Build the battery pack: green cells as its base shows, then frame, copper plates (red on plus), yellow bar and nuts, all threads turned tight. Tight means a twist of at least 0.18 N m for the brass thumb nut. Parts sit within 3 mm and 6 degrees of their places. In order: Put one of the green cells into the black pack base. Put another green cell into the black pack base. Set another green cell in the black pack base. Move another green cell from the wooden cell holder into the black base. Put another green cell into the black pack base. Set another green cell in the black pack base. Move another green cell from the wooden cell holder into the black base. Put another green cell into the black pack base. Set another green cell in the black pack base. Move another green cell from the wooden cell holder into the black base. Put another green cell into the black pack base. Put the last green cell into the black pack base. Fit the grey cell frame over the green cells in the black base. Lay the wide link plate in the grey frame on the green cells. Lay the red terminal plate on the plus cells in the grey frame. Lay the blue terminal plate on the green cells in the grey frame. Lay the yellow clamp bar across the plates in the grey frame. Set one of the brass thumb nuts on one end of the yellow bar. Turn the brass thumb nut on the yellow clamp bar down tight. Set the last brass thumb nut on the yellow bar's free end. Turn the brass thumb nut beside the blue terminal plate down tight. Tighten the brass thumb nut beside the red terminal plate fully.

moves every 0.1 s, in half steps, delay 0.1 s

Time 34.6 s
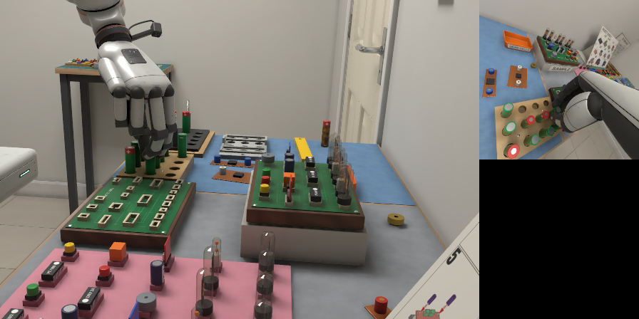C518 R464564473500600500564500423009t522551676i533582678m509580678r486557587l470557578e345456502

R500406503t500509498i499495499m500495498r500501496l500501497
R500406517t500510497i499495498m500495498r500501496l500501497
R503424537l500501497
R508458566r500502498
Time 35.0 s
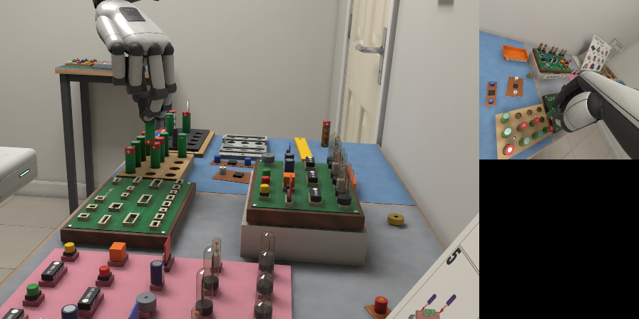C518 R464545475501600500564499423009t522551676i533582678m509580678r486558582l469558575e338456503

R510486590
R510500602
R510502605r499502499
R510502605
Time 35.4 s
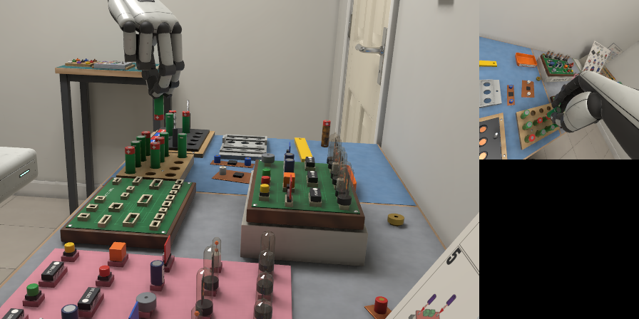C518 R466540495501600499564499423008t522551676i533582677m509580678r486560580l469559573e341456501

R510502605
R510500602
R509500603
R509500603
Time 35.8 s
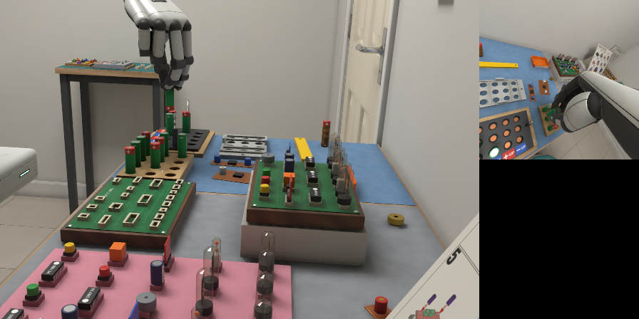C518 R468540515501600498564498423008t522551676i533582677m509580678r486561580l469559572e347456502

R511502603
R510502602
R510510596
R505542564
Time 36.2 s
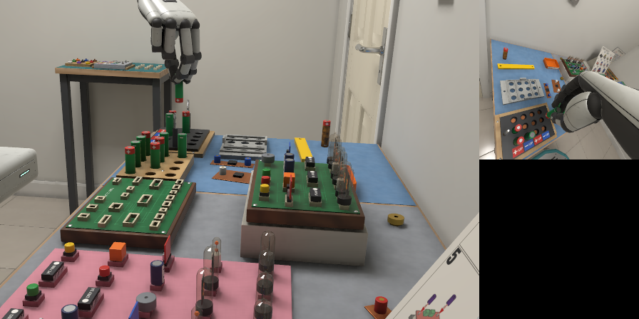C518 R470540537501600499564499423008t522551676i533582677m509580678r486561580l469559572e357456508

R502574530
R499570507504500501500
R499548499
R500524497
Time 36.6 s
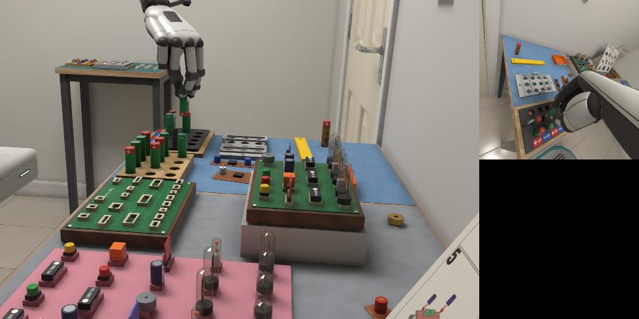C518 R471553546500600499564500423008t522551676i533582677m509580678r486561580l469559572e365458513

R499510499
hold
Rt499509497
hold
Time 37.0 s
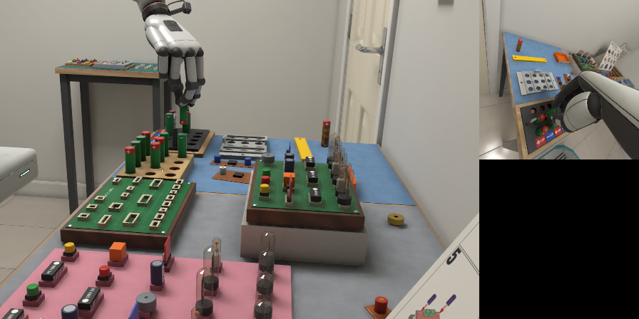C518 R471556546500600500564500423008t522551676i533582677m509580678r486561580l469559572e365458513

hold
hold
hold
R499498496
hold
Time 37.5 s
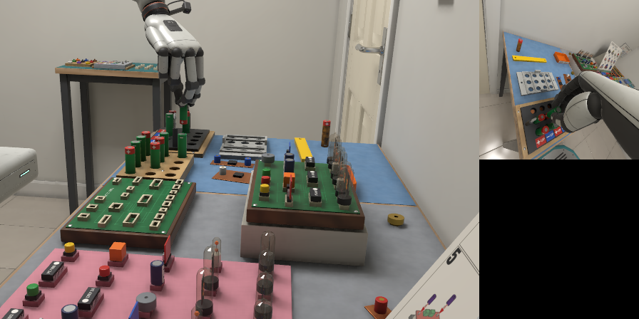C518 R471555546500600500564500423008t522551676i533582677m509580678r486561580l469559572e365458513

hold
hold
R497514497497500497500
R494530497494500497500
R496532499
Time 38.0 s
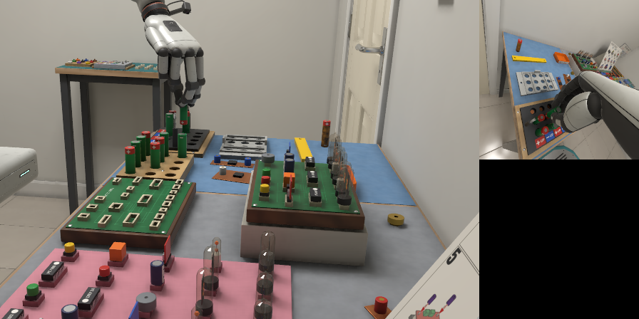C518 R471557546501600499564499423008t522551676i533582677m509580678r486561580l469559572e365458513

R499526499499500499500
R499522496
R497520497
R497512497
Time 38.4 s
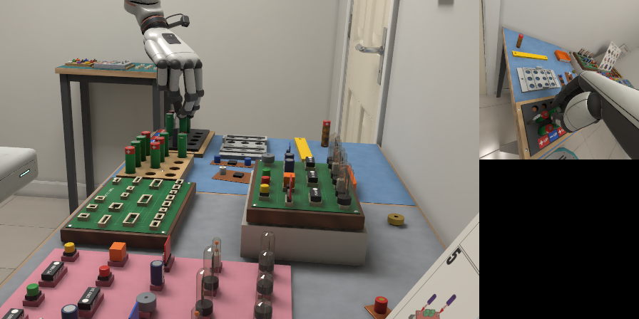C518 R471564546501600497564497423008t522551676i533582677m509580678r486561580l469559572e367459515

hold
hold
R500496497
hold
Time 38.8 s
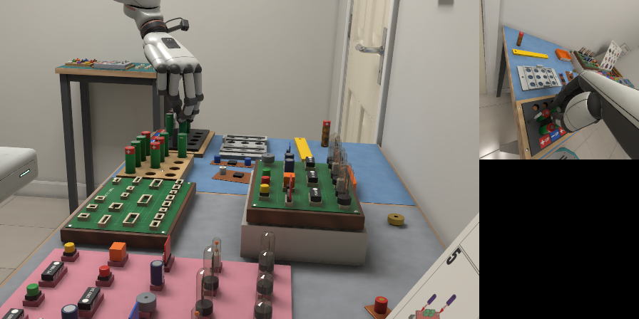C518 R471565546501600497564497423008t522551676i533582677m509580678r486561580l469559572e367459515

hold
R499502499t499505499i500498500m500497499
R499506499t500500501i500499500m500499500
Rt500499500i500501500m500501500
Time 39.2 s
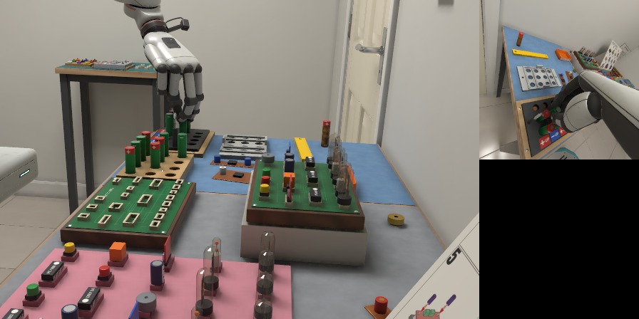C518 R471565546501600497564497423009t522551676i534582678m509580678r486561580l469559572e368459516

Rt500499500i500502500m500502500
R499496499t500498499i500503500m500503500
R499490499
R499468499
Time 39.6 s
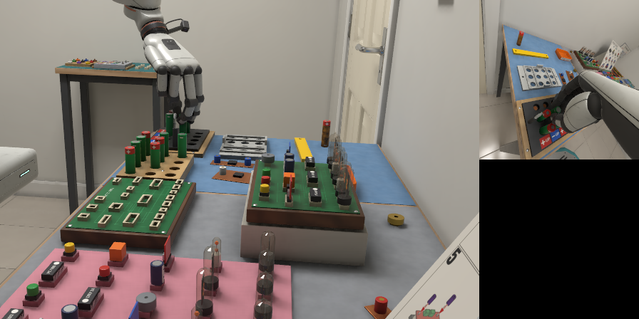C518 R471566546501600497564497423013t522549676i534584678m509582678r486561580l469559572e368459516

R497446494t500498500i500502500m500504500r500500504l500500504
R494432477500498500500t500496501i500503500m500506500r500496508l500499505
R491432455500496500500r500498505l502496506
R483456428501492501500i500502500r500496506l501497506
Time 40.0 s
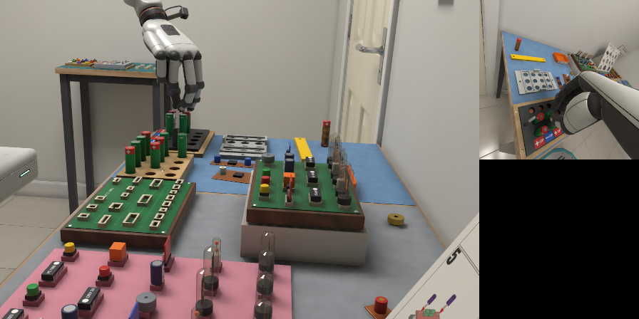C518 R470554543502600497565497424021t521545676i534587678m509588678r486559586l469558577e361457510

R477484406501488501500r500497505l500500504
R474498394501488501500l500501504
R475498397500488500500r500500503l501500503
R475498397500488500500
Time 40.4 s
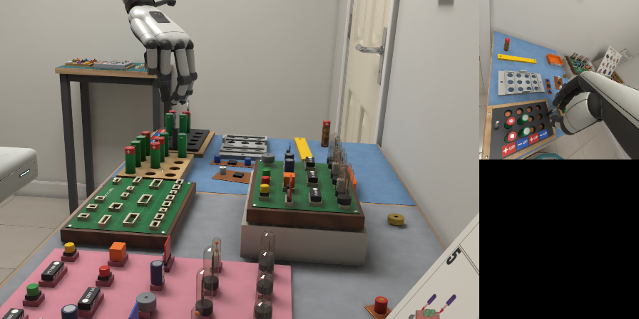C518 R466550523500600499571499430024t521544677i534589678m509589678r486555591l469556583e346456501

R475500397500488500500r500501502
R476500396499488499500
R477498397499490499500r500501501
R476498399497490500500
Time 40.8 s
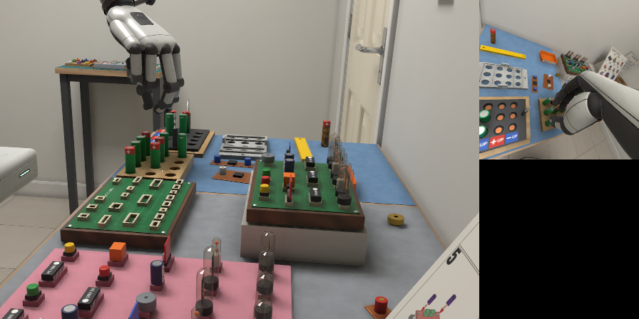C518 R461550503500600500577500436024t521544677i534589678m509589678r486556593l470556584e335457499

R475502397497490500500
R476512401500492500500
R479524413
R486534442497500500500
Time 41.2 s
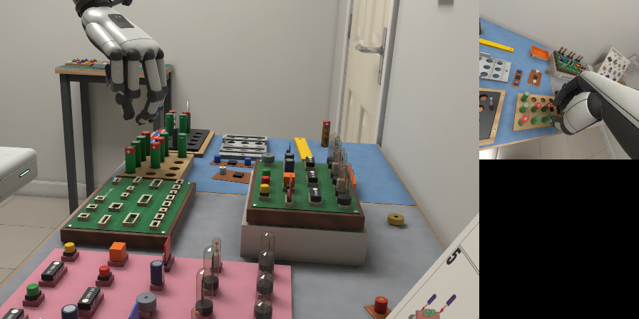C518 R456551482500600501582501442024t521544677i534589678m509589678r486557594l470556584e327458504

R495536476
R498526493
R500510497
hold
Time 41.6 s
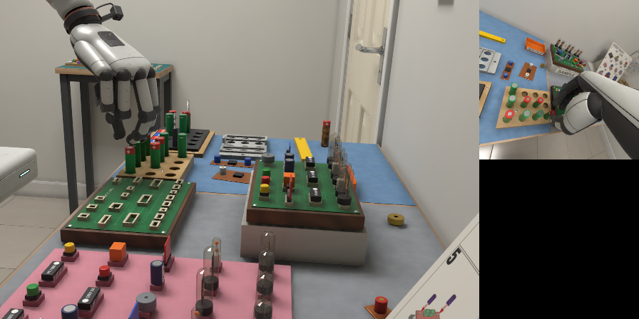C518 R454558474500600501582501443024t521544677i534589678m509589678r486557594l470556584e328458506

hold
hold
hold
hold
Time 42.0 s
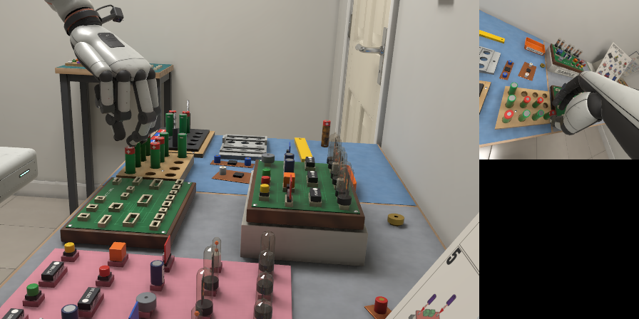C518 R454558474500600500582500442024t521544677i534589678m509589678r486557594l470556584e329458505

R500502500
hold
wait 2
R499510501
R499522504t500503500i500499501m500497500
